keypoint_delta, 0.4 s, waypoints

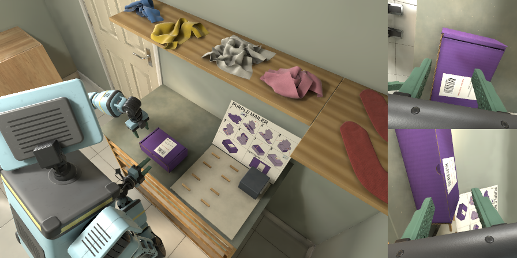R -236 1074 609, 54 16 83, 3 -98 17, 56. L -276 988 760, 5 100 5, 66 -7 75, 60. Base. Camera 2015, 0 79 62, 100 -1 0

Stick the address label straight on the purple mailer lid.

R499488486502504499502496501 L498501501503499499503500500 B500500500
